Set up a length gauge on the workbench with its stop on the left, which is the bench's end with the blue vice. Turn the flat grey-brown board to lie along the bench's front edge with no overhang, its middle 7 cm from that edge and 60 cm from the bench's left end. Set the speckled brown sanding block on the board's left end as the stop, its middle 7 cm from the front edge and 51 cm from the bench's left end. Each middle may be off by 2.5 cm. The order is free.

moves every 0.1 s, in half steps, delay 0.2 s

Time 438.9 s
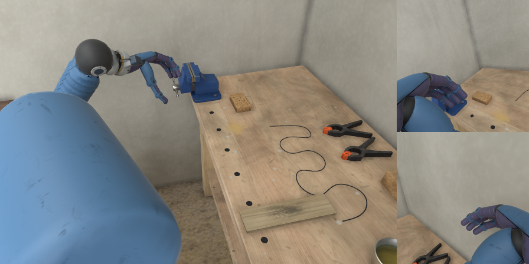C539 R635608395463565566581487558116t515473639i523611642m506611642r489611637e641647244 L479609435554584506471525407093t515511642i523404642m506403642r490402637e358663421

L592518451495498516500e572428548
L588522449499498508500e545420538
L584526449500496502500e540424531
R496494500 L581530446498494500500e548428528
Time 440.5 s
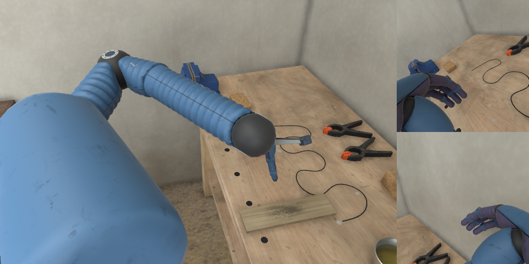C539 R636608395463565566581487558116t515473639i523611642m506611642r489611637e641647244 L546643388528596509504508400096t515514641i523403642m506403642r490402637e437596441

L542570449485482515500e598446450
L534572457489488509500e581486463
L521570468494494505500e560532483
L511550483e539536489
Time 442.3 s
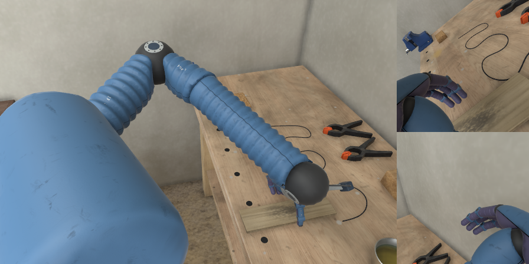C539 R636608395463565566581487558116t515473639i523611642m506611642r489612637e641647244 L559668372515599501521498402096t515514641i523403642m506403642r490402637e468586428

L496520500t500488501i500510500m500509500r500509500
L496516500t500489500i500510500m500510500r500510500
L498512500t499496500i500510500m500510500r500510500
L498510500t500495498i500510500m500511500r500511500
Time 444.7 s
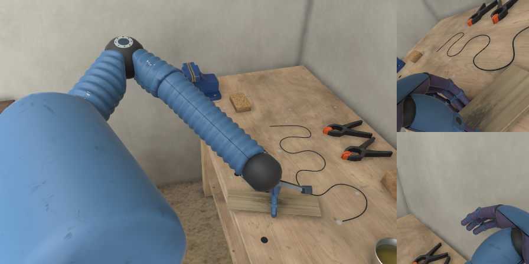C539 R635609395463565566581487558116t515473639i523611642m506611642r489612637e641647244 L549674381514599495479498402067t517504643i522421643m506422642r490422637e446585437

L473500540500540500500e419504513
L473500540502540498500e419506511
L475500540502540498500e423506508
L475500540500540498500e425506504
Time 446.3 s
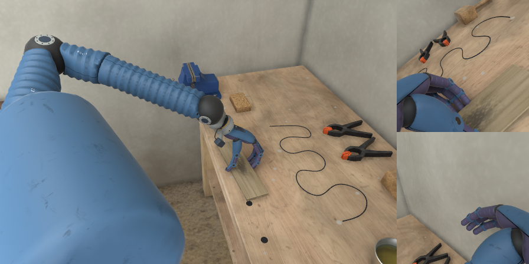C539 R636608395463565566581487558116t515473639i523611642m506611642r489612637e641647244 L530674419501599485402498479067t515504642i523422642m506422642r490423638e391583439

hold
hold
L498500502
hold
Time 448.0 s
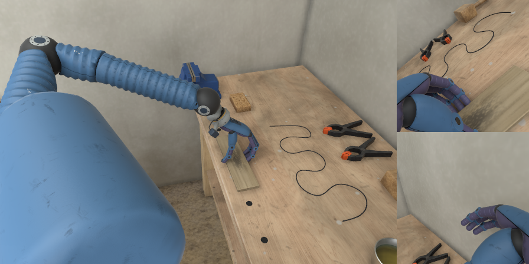C539 R636608395463565566581487558116t515473639i523611642m506611642r489612637e641647244 L528674425499599485402497483066t514504642i523422642m506422642r490423637e387583439

Lt500500499i500499500m500499500r500499500
Lt500501500i500498500m500498500r500498500
Lt500505502i500494500m500494500r500494500
Lt501509499i500488500m500487500r500488500
Lt502506500i500486500m500485500r500483500
Lt501511498i500487500m500486500r500484500
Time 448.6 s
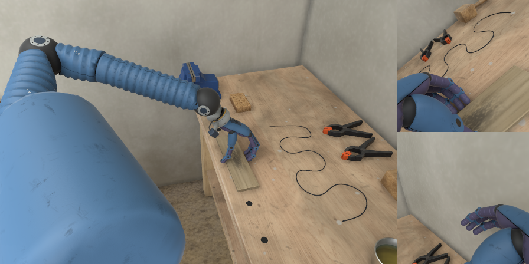C539 R636608395463565566581487558116t515473639i523611642m506611642r489612637e641647244 L528674425500599485402497483072t514506642i523419642m506419642r489421637e387583439

Lt500512498i500489500m500489500r500487500
Lt500512496i500489500m500487499r500489500
Li500489500m500485499r500490500
hold
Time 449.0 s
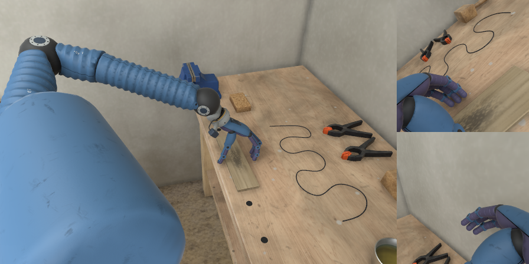C539 R636608395463565566581487558116t515473639i523611642m506611642r489612637e641647244 L528674425500599485402497483101t515518642i523402642m506402642r489401638e387583439

Lm500498500
hold
hold
Lm500501500
hold
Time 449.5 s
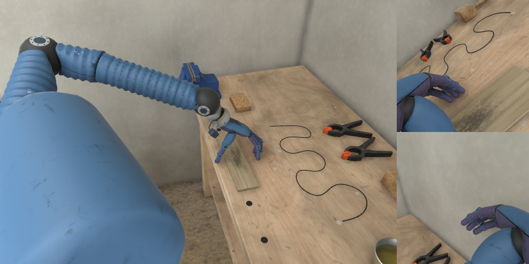C539 R636608395463565566581487558116t515473639i523611642m506611642r489612637e641647244 L528674425500599485402497483116t515527639i523389642m506388642r489389638e387583439

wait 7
L496492500500502498500
L496480502
L499462512
L502442526
L504434547498494500500e498484496
L506436571498486498500e502484496
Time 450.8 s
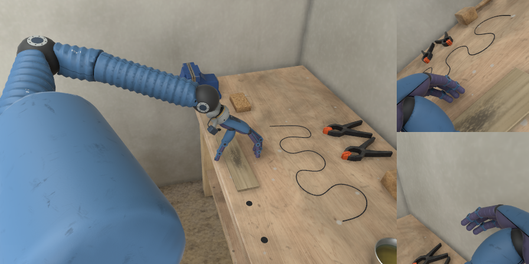C539 R636608395463565566581487558116t515473639i523611642m506611642r489612637e641647244 L527670426500599485401498484116t515527639i523389642m506388642r489389638e386583438

L508446579496478498500e504484496
L506460573494470498500e508490499
L505474565494464498500e508488499
L505476559494462496500
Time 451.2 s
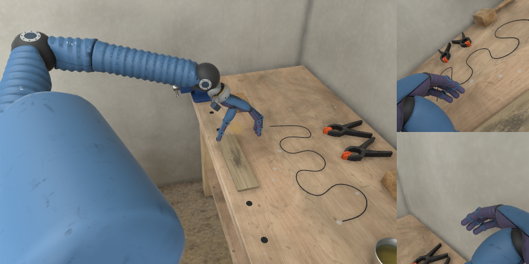C539 R636608395463565566581487558116t515473639i523611642m506611642r489612637e641647244 L529657440503599483403498475116t515527639i523389642m506388642r489389638e385579437

L503484556494462496500
L503488558494464496500
L503486562496464496500e516488499
L503488560496462496500e518486499
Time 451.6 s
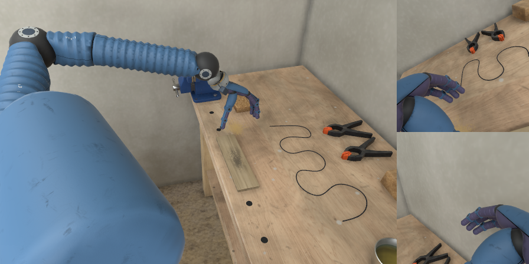C539 R636608395463565566581487558116t515473639i523611642m506611642r489612637e641647244 L531653453510597480414498450116t515527639i523389642m506388642r489389638e385576436

L503490560497462494500e522492502
L503492560497464494500e522498504
L503496560497464494500e524498504
L503498560497462494500e528498504
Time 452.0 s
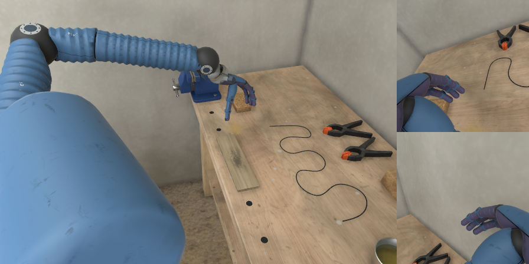C539 R636608395463565566581487558116t515473639i523611642m506611642r489612637e641647244 L533651466519596480430499428116t515527639i523389642m506388642r489389638e387573436

L503498560498462494500e526500504
L503498558498462494500e530500504
L503500556498464494500
L504502554501464492500
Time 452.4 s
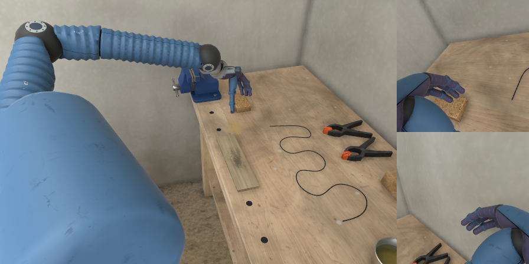C539 R636608395463565566581487558116t515473639i523611642m506611642r489612637e641647244 L535651478527595483449499414116t515527639i523389642m506388642r489389638e391572436

L504506552501462492500
L504506550501462492500
L504506548500462494500e540504505
L502508546500464494500e544504506
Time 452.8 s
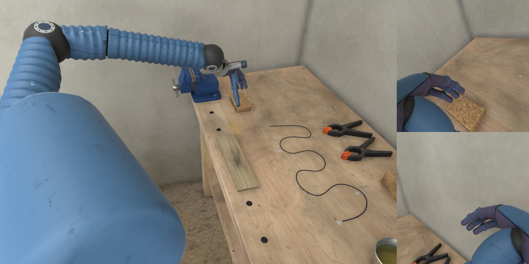C539 R636608395463565566581487558116t515473639i523611642m506611642r489612637e641647244 L536652490536593490475499403116t515527639i523389642m506388642r489389638e396573437

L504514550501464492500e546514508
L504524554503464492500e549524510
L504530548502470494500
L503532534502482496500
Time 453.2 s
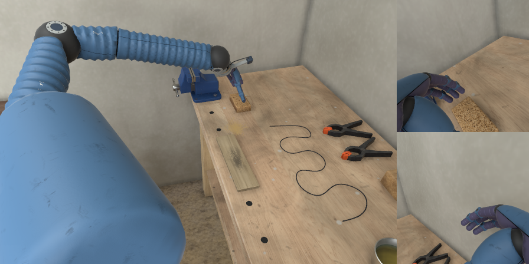C539 R636608395463565566581487558116t515473639i523611642m506611642r489612637e641647244 L538655503542591502505499400116t515527639i523389642m506388642r489389638e403574438

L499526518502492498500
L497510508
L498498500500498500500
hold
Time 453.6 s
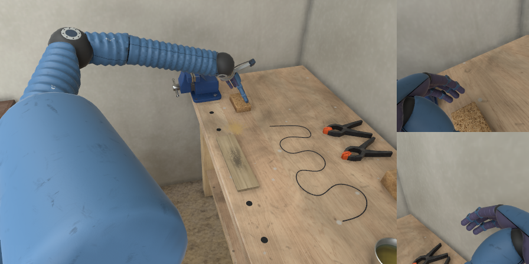C539 R636608395463565566581487558116t515473639i523611642m506611642r489612637e641647244 L539661511544589509520500402116t515527639i523389642m506388642r489389638e409579440

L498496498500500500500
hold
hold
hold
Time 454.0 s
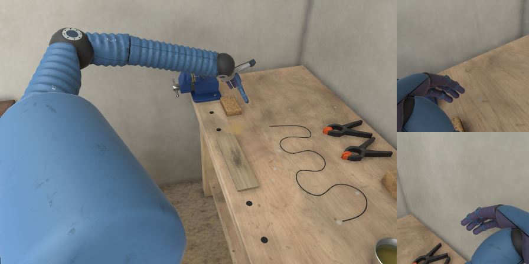C539 R636608395463565566581487558116t515473639i523611642m506611642r489612637e641647244 L539662512544589509521500402116t515527639i523389642m506388642r489389638e409579440

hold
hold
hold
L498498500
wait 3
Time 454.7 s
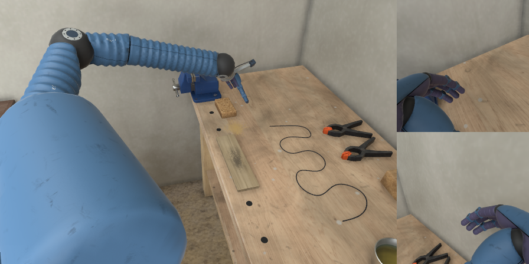C539 R636608395463565566581487558116t515473639i523611642m506611642r489612637e641647244 L539662512544589509521500402116t515527639i523389642m506388642r489389638e409579440

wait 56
L481494488
L464492479e472494498
L448490470e452502498
L443492465500498500500e442522501
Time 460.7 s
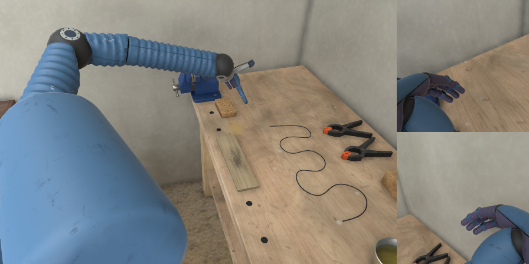C539 R636608395463565566581487558116t515473639i523611642m506611642r489612637e641647244 L538662511544589509521500402116t515527639i523389642m506388642r489389638e408579440

L442510467500498502500e444530501
L452522472498498502500
L471534482
L489536493
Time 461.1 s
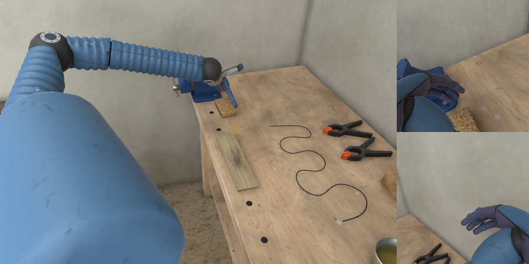C539 R636608395463565566581487558116t515473639i523611642m506611642r489612637e641647244 L526663504544589510522501402116t515527639i523389642m506388642r489389638e395581439

L496536498
R498496498 L498528500e514514505
L498514500
hold
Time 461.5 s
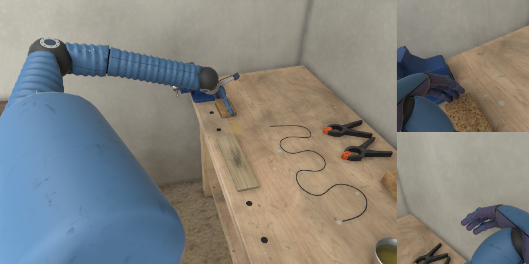C539 R636608395463565566581487558116t515473639i523611642m506611642r489612637e641647244 L524671502543590510522500403116t515527639i523389642m506388642r489389638e392585440

hold
R498496500 L498498500
hold
R496496500
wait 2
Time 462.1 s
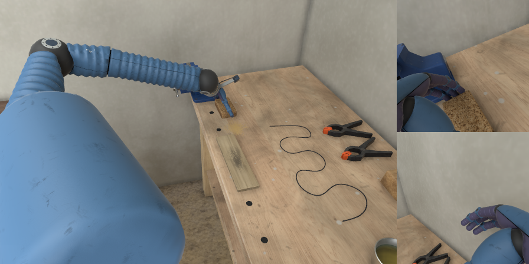C539 R636608395463565566581487558116t515473639i523611642m506611642r489612637e641647244 L524672502543590509522500402116t515527639i523389642m506388642r489389638e393585440

hold
hold
hold
hold
L498498498
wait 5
Lt500490503i500503500m500504501r500503500
Lt500489503i500507500m500507501r500506500
Li500509500m500510500r500509500
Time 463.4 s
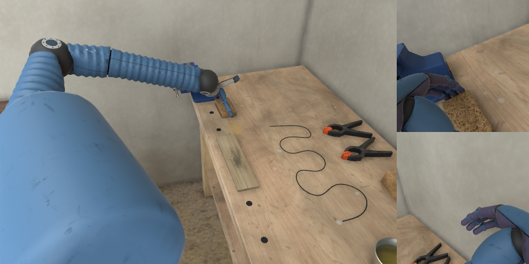C539 R636608395463565566581487558116t515473639i523611642m506611642r489612637e641647244 L524672502543590509522500402116t515526639i523389642m506389642r489389638e393585440

Li500499500m500499500r500505500
Lt500494502i500501501m500499500r500501500
Lt500487503i499505501m500501500r500501500
Lt500483503i499509501m500504500r500503500
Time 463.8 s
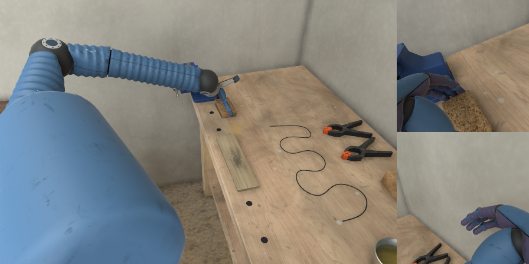C539 R636608395463565566581487558116t515473639i523611642m506611642r489612637e641647244 L524672502543590509522500402109t515518641i523393642m506393642r489395637e393585440

hold
Li500510501m500505500
Lt499487502m500506500r501505501
Li500511502
hold
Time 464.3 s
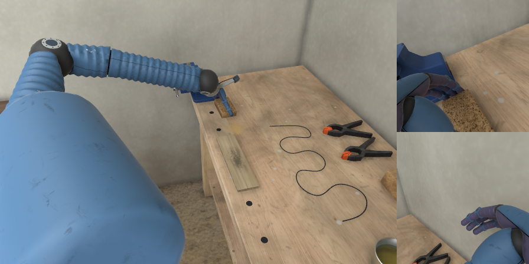C539 R636608395463565566581487558116t515473639i523611642m506611642r489612637e641647244 L524672502543590509522500402106t516514642i523393642m506392642r489393637e393585440

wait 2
L498492500
L498482500
L498468500
L498454498
L498452498e502482496
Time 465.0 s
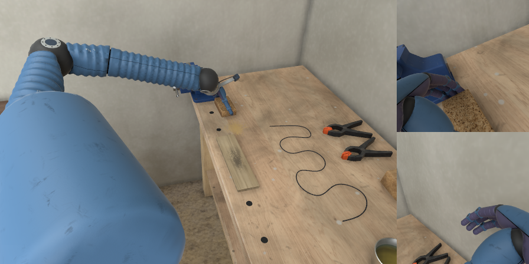C539 R636608395463565566581487558116t515473639i523611642m506611642r489612637e641647244 L524670502543590509522500402106t515514642i523392642m506392642r490393637e392585440

L496458500e504482496
L498470500
L498484500
hold
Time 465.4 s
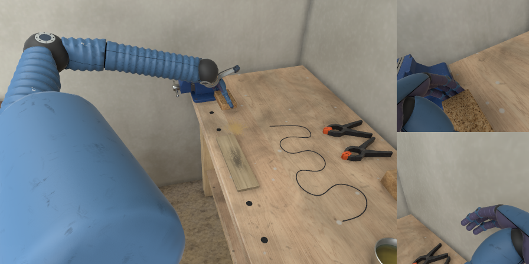C539 R636608395463565566581487558116t515473639i523611642m506611642r489612637e641647244 L524662502543590510522500402106t515514642i523392642m506392642r490393637e391581439

hold
L498494478t499489502r500505501
L498490454
L498488428e496492498
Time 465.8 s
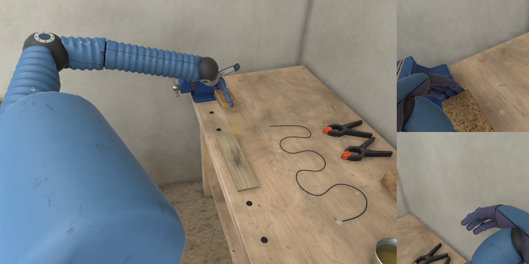C539 R636608395463565566581487558116t515473639i523611642m506611642r489612637e641647244 L524661502543590509522500402107t515514642i523392642m506392642r490393637e391580439

L500488408500502500500e494486496
L501488394e494488496
L499494390500502500500e498490496
L499494392500502500500t501487502e502494498
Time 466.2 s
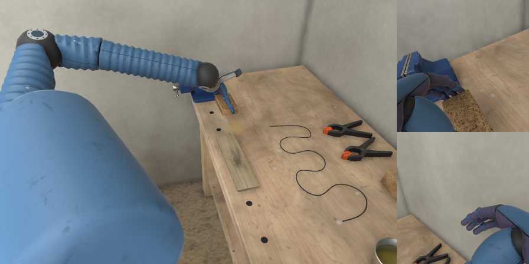C539 R636608395463565566581487558116t515473639i523611642m506611642r489612637e641646243 L524659485544590510522500402107t515515642i523393643m506393642r489393637e388578438

L499498390e506494500
L499504390498504502500e514494501
L499514396e520498504
R498498500 L498530424e521512508
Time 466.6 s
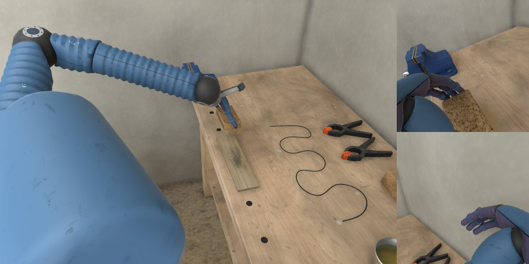C539 R636608395463565566581487558116t515473639i523611642m506611642r489612637e641647244 L524659462544589510521501402106t516514642i523393643m506393642r489393638e387576437

L500540454e523520510
L498544478e519522510
L497530492e513518507
L498510500e506508504
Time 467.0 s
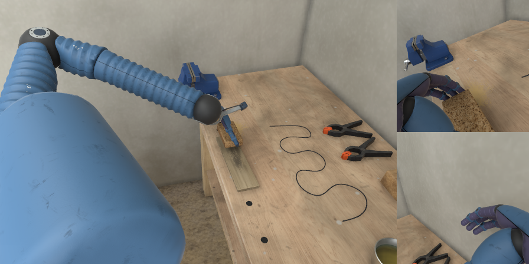C539 R636608395463565566581487558116t515473639i523611642m506611642r489612637e641647244 L524666448543590508519500402106t516514642i523393643m506393642r489393638e390577438

Le506504502
hold
Lt499489502m500506501
hold
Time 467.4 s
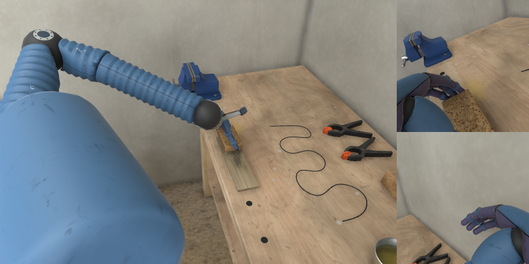C539 R636608395463565566581487558116t515473639i523611642m506611642r489612637e641647244 L524669447543590508519500402106t516514642i523393643m506393642r489393638e392579438

hold
Lt500491501i500508501m500505500r500503500
Lt500497501i500503501m500501500r500501500
Lt500501500i500499500m500499500r500499500
hold
Lt500499500i500499500m500499500r500499500
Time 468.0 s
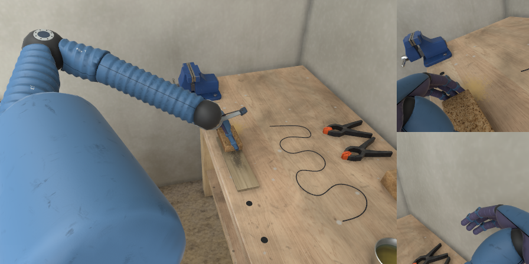C539 R636608395463565566581487558116t515473639i523611642m506611642r489612637e641647244 L524669447543590508519500402107t515515642i523392642m506392642r489393637e392579438

Lt500500501i500499500m500499500r500499500
Lt500502500i500499500m500498500r500497500
Lt501503499
hold
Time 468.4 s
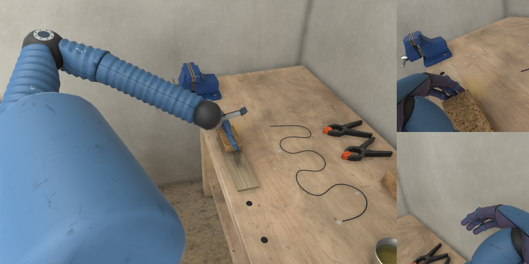C539 R636608395463565566581487558116t515473639i523611642m506611642r489612637e641647244 L524669447543590508519500402112t515518642i523391642m506391642r489391637e392579438

Lt500504499
Lt500506498i500499500
Lt500505498
Lt500504499
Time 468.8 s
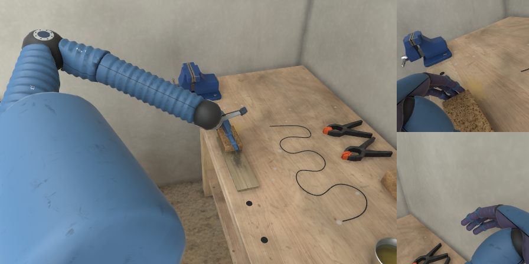C539 R636608395463565566581487558116t515473639i523611642m506611642r489612637e641647244 L524669447543590508519500402116t516521641i523390642m506389642r489389637e392579438

hold
hold
hold
hold
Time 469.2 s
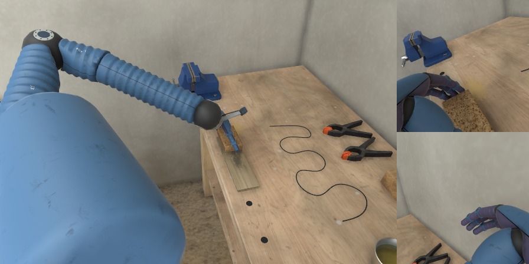C539 R636608395463565566581487558116t515473639i523611642m506611642r489612637e641647244 L524669447543590508519500402116t515527639i523389642m506389642r489389637e392579438

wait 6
L496486500
L496472500
L490450499e487480493
L482430501e473472488
L468416503e459466481
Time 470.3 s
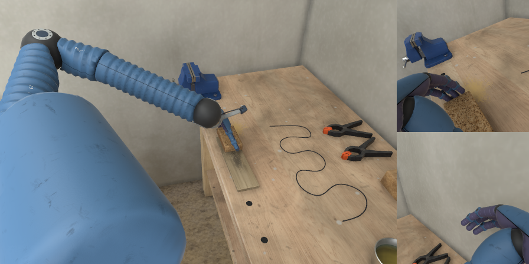C539 R636608395463565566581487558116t515473639i523611642m506611642r489612637e641647244 L524667447543590508519500402116t515527639i523389642m506389642r489389637e391578438

L453412506e442470477
L437414511e424476472
L425422512500500502500
L415436511
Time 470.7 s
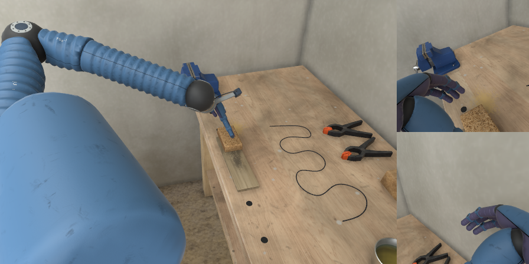C539 R636608395463565566581487558116t515473639i523611642m506611642r489612637e641647244 L518651448543590508519500402116t515527639i523389642m506389642r489389637e381571434

L411442513
L407452514500500502500e407514462
L411460513
L429468510
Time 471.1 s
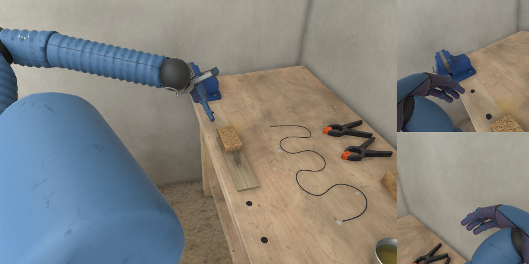C539 R636608395463565566581487558116t515473639i523611642m506611642r489612637e641647244 L501637451542590508519500402116t515527639i523389642m506389642r489389637e360571427

L447480506
L474490504
R500498498
L500496498
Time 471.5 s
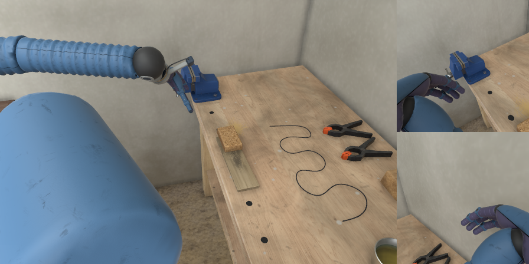C539 R635608395463565566581487558116t515473639i523611642m506611642r489612637e641647244 L486630453542590508519500402116t515527639i523389642m506389642r489389637e344576420

hold
L498496498
hold
R498496500
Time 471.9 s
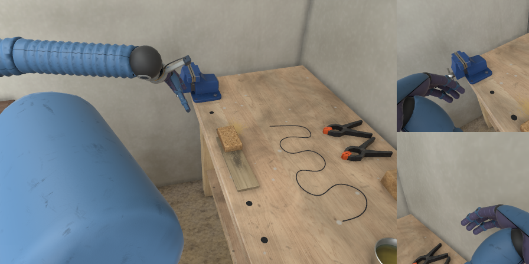C539 R636608395463565566581487558116t515473639i523611642m506611642r489612637e641647244 L485630454541591508519500402116t515527639i523389642m506389642r489389637e343576419

R498496500 L500498498
hold
hold
hold
